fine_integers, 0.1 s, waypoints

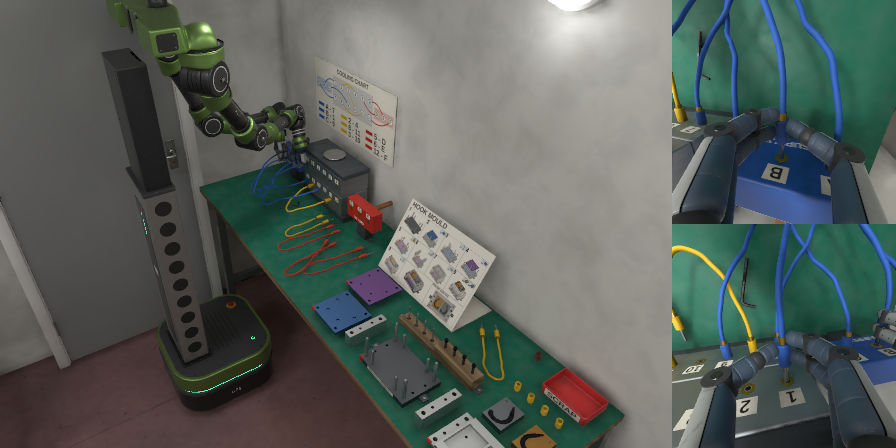R 543 59 995, -4 16 -99, -1 99 16, 8, tips 0 -14 143, 12 10 146, -12 13 146. L 543 239 950, -7 -24 -97, 6 97 -25, 7, tips 0 11 142, 12 -13 145, -12 -14 146. Base. Camera -433 -1836 2150, 43 70 -57, 85 -53 -1
54327,5885,99513,150,-30912,-2467,789,0,-1375,14323,1151,999,14623,-1152,1250,14633,54329,23924,94953,-980,-30579,3837,710,0,1070,14218,1152,-1266,14511,-1151,-1434,14560,0,0,0

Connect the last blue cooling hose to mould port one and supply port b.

54749,5878,99524,148,-30920,-2477,0,0,348,13544,1152,-551,13906,-1152,-404,13872,54787,23901,94924,-982,-30591,3849,0,0,-976,13134,1151,451,13701,-1151,555,13653,-9,-5,0
